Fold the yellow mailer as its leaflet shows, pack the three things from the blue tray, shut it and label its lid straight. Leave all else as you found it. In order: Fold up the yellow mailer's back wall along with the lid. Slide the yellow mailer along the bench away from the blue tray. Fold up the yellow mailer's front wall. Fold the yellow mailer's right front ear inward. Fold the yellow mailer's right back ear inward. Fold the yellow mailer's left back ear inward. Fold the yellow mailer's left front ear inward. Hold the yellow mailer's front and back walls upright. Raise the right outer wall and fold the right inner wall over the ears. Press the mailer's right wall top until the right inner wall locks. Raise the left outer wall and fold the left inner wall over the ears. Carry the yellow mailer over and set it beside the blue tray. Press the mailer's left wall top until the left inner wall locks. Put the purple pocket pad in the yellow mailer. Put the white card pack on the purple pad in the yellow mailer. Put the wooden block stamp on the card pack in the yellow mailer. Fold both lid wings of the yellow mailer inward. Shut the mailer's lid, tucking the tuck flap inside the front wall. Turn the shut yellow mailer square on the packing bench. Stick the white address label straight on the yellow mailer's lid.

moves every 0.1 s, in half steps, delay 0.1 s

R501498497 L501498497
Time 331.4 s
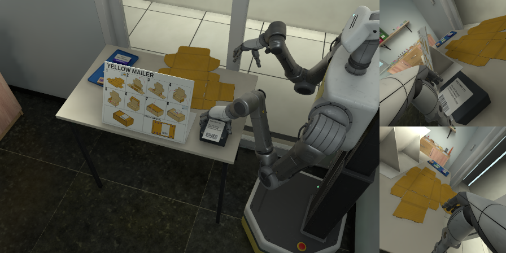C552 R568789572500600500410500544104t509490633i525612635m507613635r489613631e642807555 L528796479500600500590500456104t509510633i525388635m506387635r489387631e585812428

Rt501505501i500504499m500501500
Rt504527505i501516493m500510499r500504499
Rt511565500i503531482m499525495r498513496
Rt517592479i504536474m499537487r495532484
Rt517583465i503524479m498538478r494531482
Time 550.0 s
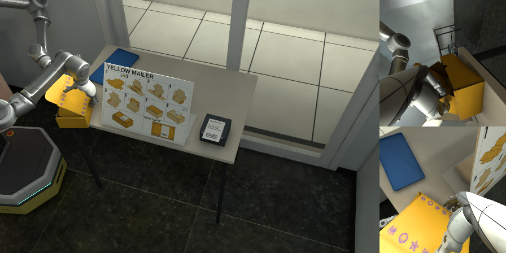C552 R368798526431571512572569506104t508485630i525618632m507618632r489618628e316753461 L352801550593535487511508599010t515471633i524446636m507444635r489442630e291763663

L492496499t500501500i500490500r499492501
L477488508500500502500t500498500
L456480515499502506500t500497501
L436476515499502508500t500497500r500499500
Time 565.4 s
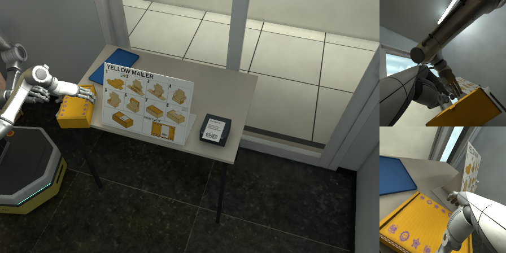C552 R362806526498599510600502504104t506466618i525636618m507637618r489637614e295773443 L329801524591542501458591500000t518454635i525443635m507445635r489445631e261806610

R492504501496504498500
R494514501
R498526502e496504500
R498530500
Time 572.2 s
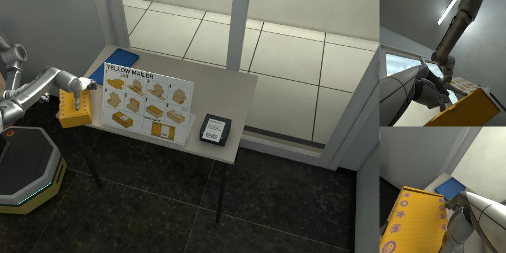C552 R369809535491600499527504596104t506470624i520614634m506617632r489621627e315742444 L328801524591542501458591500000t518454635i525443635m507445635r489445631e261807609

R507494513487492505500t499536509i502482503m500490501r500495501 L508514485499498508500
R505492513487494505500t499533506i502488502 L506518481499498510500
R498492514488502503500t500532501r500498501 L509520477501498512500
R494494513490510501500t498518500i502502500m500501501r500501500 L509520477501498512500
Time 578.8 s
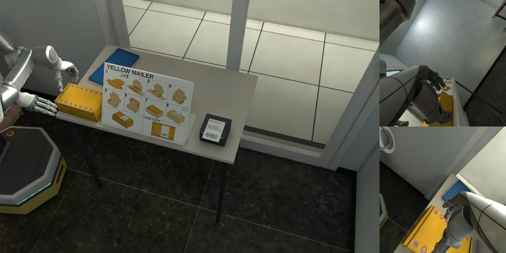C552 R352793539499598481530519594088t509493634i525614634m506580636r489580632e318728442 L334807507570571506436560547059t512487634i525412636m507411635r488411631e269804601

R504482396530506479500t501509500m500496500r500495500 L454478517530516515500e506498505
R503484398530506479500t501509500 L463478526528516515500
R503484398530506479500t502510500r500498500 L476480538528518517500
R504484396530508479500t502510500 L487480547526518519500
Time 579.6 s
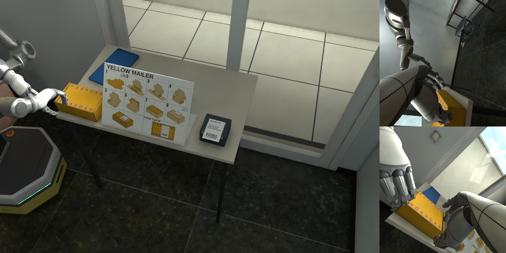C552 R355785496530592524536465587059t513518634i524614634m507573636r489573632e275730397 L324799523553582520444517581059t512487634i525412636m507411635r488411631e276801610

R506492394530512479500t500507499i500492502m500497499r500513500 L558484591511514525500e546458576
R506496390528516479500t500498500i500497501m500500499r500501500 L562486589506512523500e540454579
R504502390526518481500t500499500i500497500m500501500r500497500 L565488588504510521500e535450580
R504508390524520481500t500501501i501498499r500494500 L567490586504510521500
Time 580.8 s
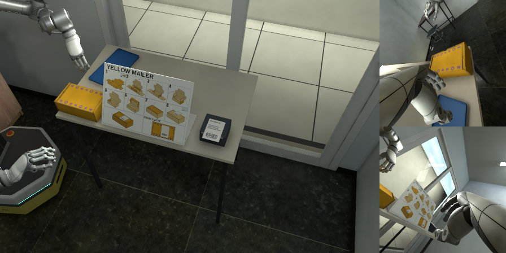C552 R361792426577554534544416533037t515529634i525591636m507573635r489573632e248729388 L367792581513597522471482594059t512487634i525412636m507411635r488411631e299764654

R504540406513538495500i500489500 L567490586504510521500e540448502
R506538410513536495500i500489500 L565490582504510521500
R505534422510532497500i500494500 L555492570504508517500
R502526442508526497500i500494500 L540494555503506512500
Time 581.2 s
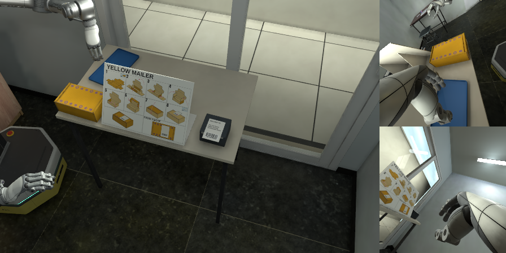C552 R362799408585549520547413515031t515529634i525579636m507573635r489573632e247735389 L379791597500597524480476595059t512487634i525412636m507411635r488411631e305755654

R500514468t501509498i499494499m500497499 L521496530
Rt500499500i500497500m500499500
R498498500500502500500t500498500i500499500 L498498502502500500500
R498498502500502500500 L498498502
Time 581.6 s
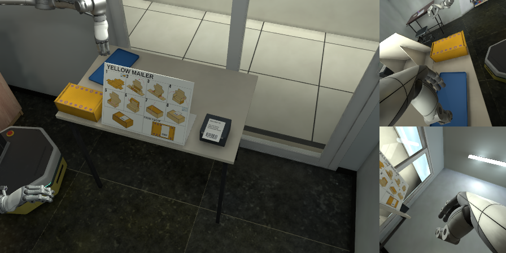C552 R363803399587547512547412506023t516533633i524572635m507571635r489573632e247739390 L385790604495597525484474595059t512487634i525412636m507411635r488411631e309751653

Rm500501500
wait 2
R498496502
L498500504
R500496502
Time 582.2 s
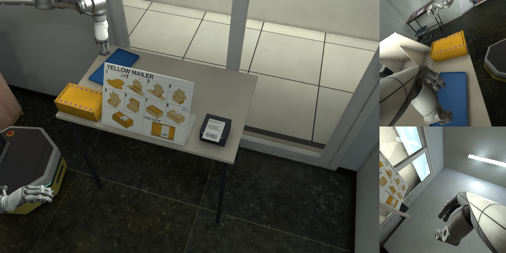C552 R363803399587547511547412506027t515529634i525573636m507573635r489573632e247739390 L385790604495596526484474595059t512487634i525412636m507411635r488411631e309751652

hold
hold
L498498502
B500499501
B500495503
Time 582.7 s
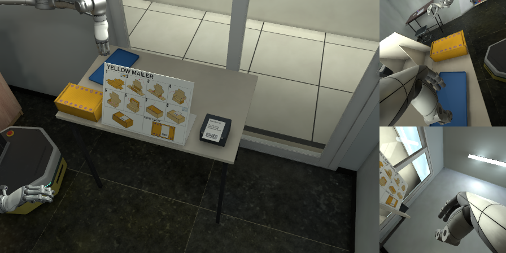C552 R363803399587547511547412506027t515529634i525573636m507573635r489573632e247739389 L385790605495596526484474595059t512487634i525412636m507411635r488411631e309751652

B500490507
B501485511
B501480515
B501474519
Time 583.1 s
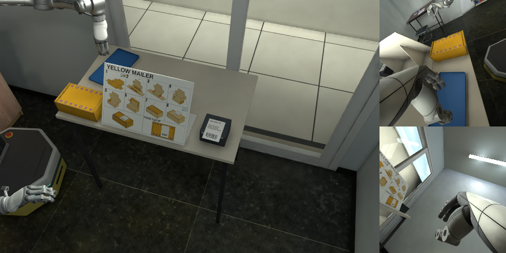C552 R366803399587547513547412507027t515529634i525573636m507573635r489573632e250739386 L384790605494597526483474595059t512487634i525412636m507411635r488411631e307751651

B501469523
B502465526
B502461529
B503456532
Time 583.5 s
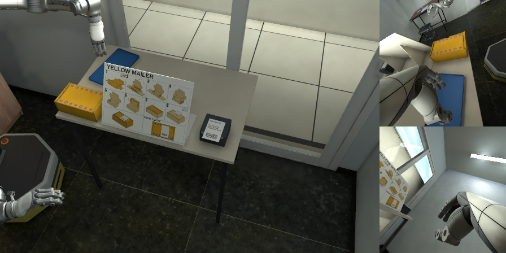C552 R375803396586547519546412510027t515529634i525573636m507573635r489573632e260739376 L379790603493597525476474594059t512487634i525412636m507411635r488411631e300751644

B503452536
B504448538
B504444541
B504441543
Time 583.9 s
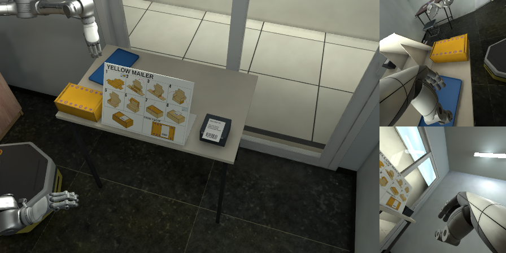C552 R390803393584547528545412515027t515529634i525573636m507573635r489573632e278739362 L372790599490597524467474591059t512487634i525412636m507411635r488411631e289751632

B504439546
R497498501 B505436548
B505433549
B505431550
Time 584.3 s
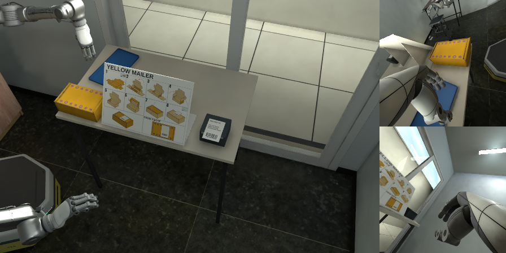C552 R409803392579547539543412521027t515529634i525573636m507573635r489573632e303739346 L363790594487597523454474585059t512487634i525412636m507411635r488411631e277751615

B505430552
B506429553
B506427554
B506426554
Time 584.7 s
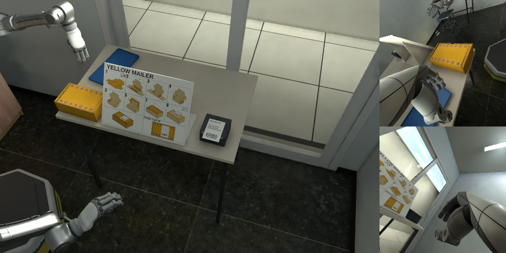C552 R431803394572547551539412527027t515529634i525573636m507573635r489573632e333739332 L355790586484596521442474577059t512487634i525412636m507411635r488411631e266751593

B506427554
B506428554
B505428554
B505429553
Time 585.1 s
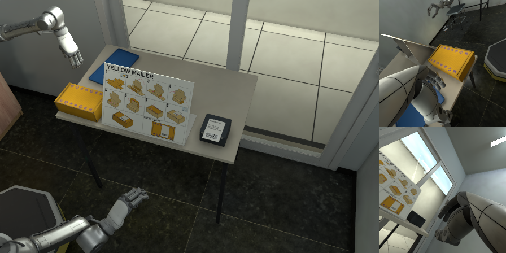C552 R454803399563547562534412533027t515529634i525573636m507573635r489573632e367739322 L347790576480596518430474567059t512487634i525412636m507411635r488411631e258751569

B505430551
B505431550
B505434549
B505437547
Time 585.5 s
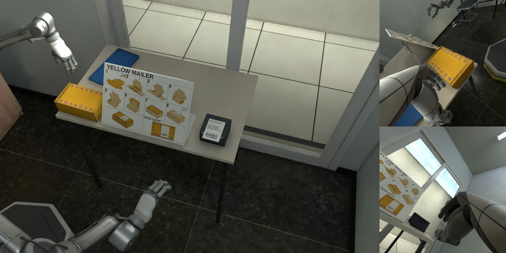C552 R474803408552547571528412538027t515529634i525573636m507573635r489573632e401739318 L341790566478596514421474555059t512487634i525412636m507411635r488411631e255751545

B505439545
B504442543
B504446541
B503450537
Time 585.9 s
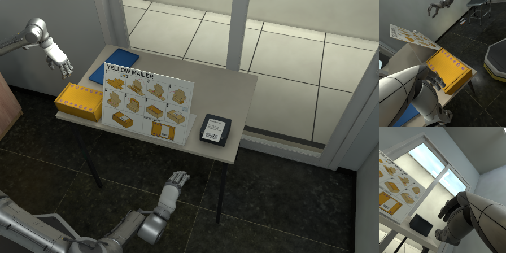C552 R491803419542547577523412542027t515529634i525573636m507573635r489573632e431739319 L338790557476596511414474543059t512487634i525412636m507411635r488411631e255751524

B503453534
B502457531
B502462528
B502467525
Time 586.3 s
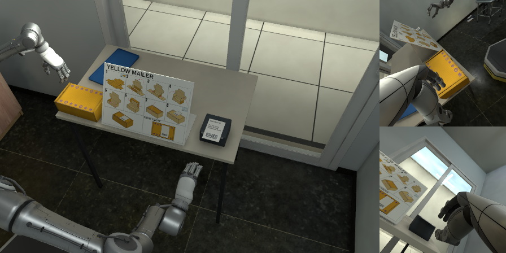C552 R504803429533547582518412544027t515529634i525573636m507573635r489573632e457739324 L336790549475596508409474533059t512487634i525412636m507411635r488411631e257751505

B502472522
B501477518
B500481513
B500486509
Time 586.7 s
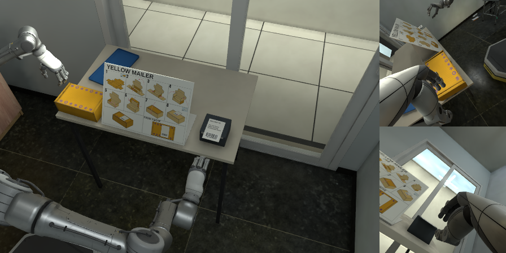C552 R509803435528547583516412545027t515529634i525573636m507573635r489573632e467739326 L335790545475596507408474528059t512487634i525412636m507411635r488411631e258751498

R497496497 B501492506
hold
hold
hold
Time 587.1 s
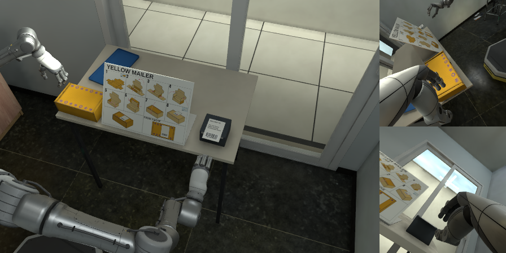C552 R512803436527547584515412545027t515529634i525573636m507573635r489573632e471739327 L335790544474596506407474526059t512487634i525412636m507411635r488411631e259751495

hold
hold
hold
hold
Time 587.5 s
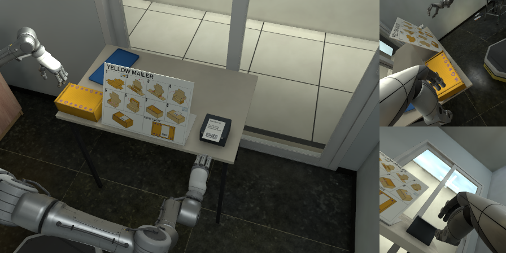C552 R511803436527547584515412545027t515529634i525573636m507573635r489573632e471739327 L335790544474596506407474526059t512487634i525412636m507411635r488411631e259751495

hold
R502502518
R507506538500502500500
R508512554
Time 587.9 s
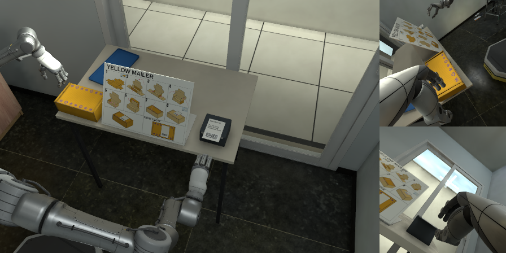C552 R512803438527547584515412545027t515529634i525573636m507573635r489573632e471740328 L335790544474596506407474526059t512487634i525412636m507411635r488411631e259751495

R510512562501504497500
R512510561
R514504559
R513498551
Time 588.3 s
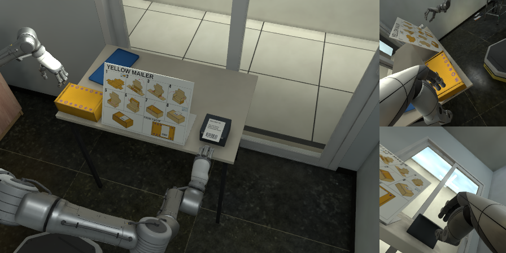C552 R515806450528547584515412544027t515529634i525573636m507573635r489573632e470748338 L335790544474596506407474526059t512487634i525412636m507411635r488411631e259751495

R511496539e500510542
R505496521
hold
hold
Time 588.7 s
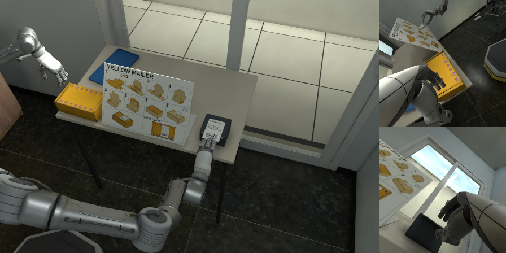C552 R517807459529547584515412544027t515529634i525573636m507573635r489573632e470750346 L335791544474596506407474526059t512487634i525412636m507411635r488411631e259751495

hold
hold
R504498518
R510500535
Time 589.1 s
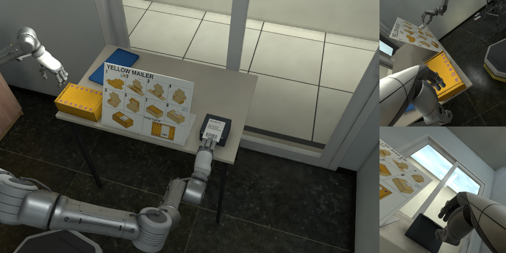C552 R517807459529547584515412544027t515529634i525573636m507573635r489573632e470750346 L335790544474596506407474526059t512487634i525412636m507411635r488411631e259751495

R513500538498500501500
R511498532
R508496529
R506496525
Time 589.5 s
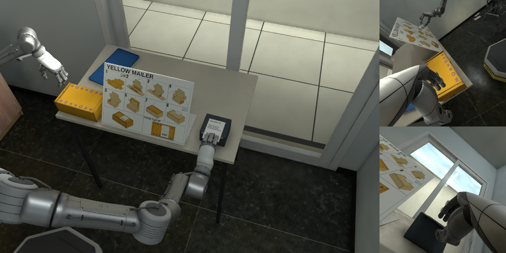C552 R520807467528548583515412545028t515529634i525573636m507573635r489573632e469753353 L335791544474596506407474526059t512487634i525412636m507411635r488411631e259751495

R503496514
hold
hold
hold
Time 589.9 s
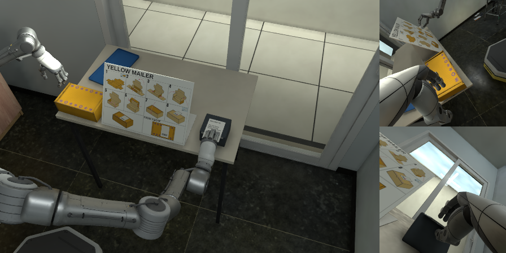C552 R521807470528548583515412545028t515529634i525573636m507573635r489573632e468754356 L335790544474596506407474526059t512487634i525412636m507411635r488411631e259751495

hold
Rt500501500i500497500m500498500r500497500
Rt501504500i500494500m500495500r500494500
Ri500494500r500494500
Ri500494500m500495500r500494500
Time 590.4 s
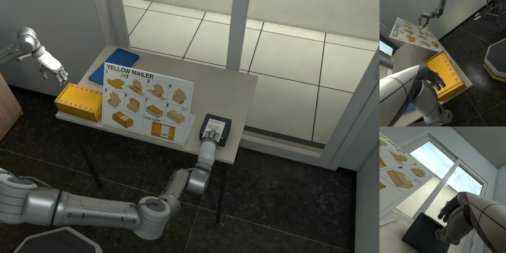C552 R521807470529548583515412545020t516532634i525567636m507569635r489568632e468754356 L335790544474596506407474526059t512487634i525412636m507411635r488411631e259751495

Rt500503501i500494500m500495500r500494500
Ri500494500m500495500r500494500
Rt501504500i500494500m500495500r500494500
Rt501506500i500494500m500495500r500494499
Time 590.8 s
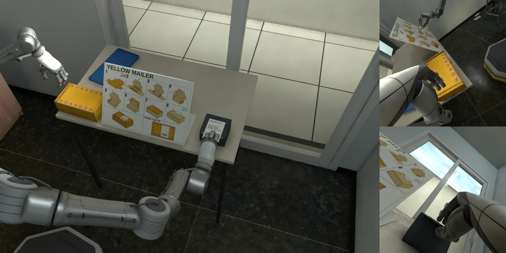C552 R521807470529548583515412545011t516535635i525561636m507563635r489561632e468754356 L335790544474596506407474526059t512487634i525412636m507411635r488411631e259751495

Rt501506500i500494500m500495500r500495499
Rt501505500i500498499m500495500r500497500
R497496499t501506500m500495500
R500484500t501505500m500499500
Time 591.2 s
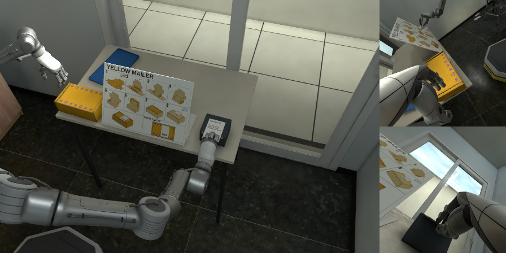C552 R521807470529547583515412545003t517539635i525558636m507558636r489556631e468754356 L335790544474596506407474526059t512487634i525412636m507411635r488411631e259751495

R501470504503500501500t501508497i499492498m499498498r500496500
R503462508t501513495i498489497m499495497
R501458508t502517492i497488496r500495498
R501454510t501517493i497490496r500496498e510474503
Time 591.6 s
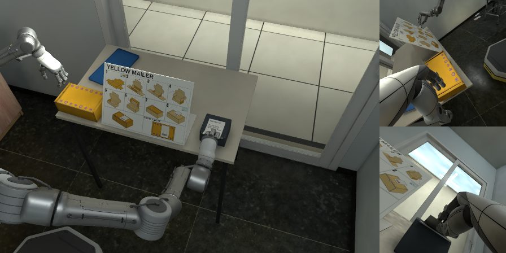C552 R522801471528547584516412544000t517542634i525555636m506556635r489553632e469751355 L335791544474596506407474526059t512487634i525412636m507411635r488411631e259751495

R503454514t501517493m500496498e510474509
R504456518t501517494
R505458521t501516494
R505454521t501516494
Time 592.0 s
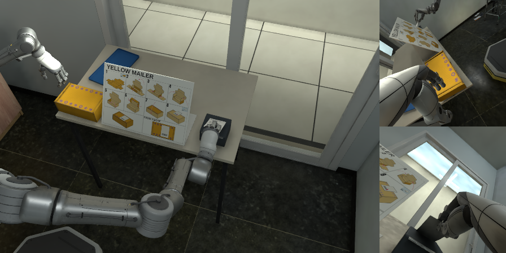C552 R523792475528547584516412544000t517543634i524554635m506556635r489550630e472746355 L335790544474596506407474526059t512487634i525412636m507411635r488411631e259751495

R504452518t501516494
R501450508t500516494
R498454501t500516494
R497468499t500516494
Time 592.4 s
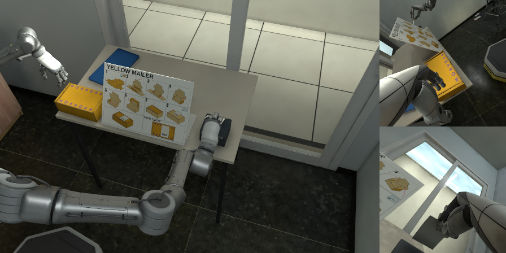C552 R524782478528547584516412544000t517543634i524554635m507556635r489550630e474740354 L335790544474596506407474526059t512487634i525412636m507411635r488411631e259751495

Rt500516494
Rt500516494
Rt500516494
R494498494t500516494
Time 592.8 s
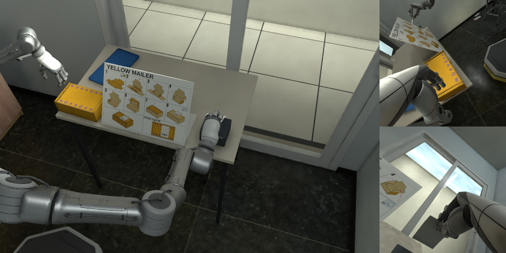C552 R524780478528547584516412544000t517543634i524554635m507556635r489550630e474739354 L335790544474596506407474526059t512487634i525412636m507411635r488411631e259751495

R477494476t500516494
R460490457t499516494e505480458
R445488438t499516494e506468443
R434488430t499516494e503466435
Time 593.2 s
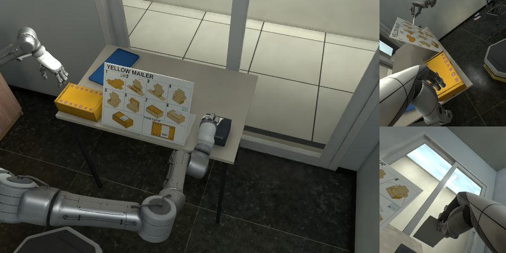C552 R519779472529547584516412544000t517543634i524554635m507556635r489550630e474737348 L335790544474596506407474526059t512487634i525412636m507411635r488411631e259751495

R427490428t499515494e500462432
R422490433t499515494e498466446
R417492450t499515494e497474459
R409492470t499515494e497480473
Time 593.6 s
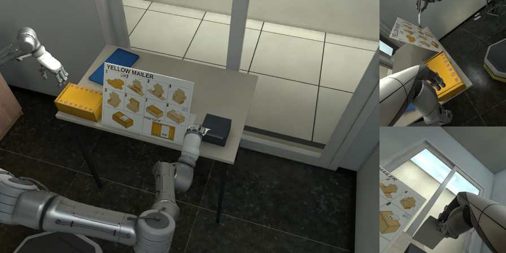C552 R503778458529547584516412544000t517543634i524554635m507556635r489550630e475728334 L335790544474596506407474526059t512487634i525412636m507411635r488411631e259751495

R401496496t499515494
R394498517t498515494
R389498529t498515494
R391496533t498515494
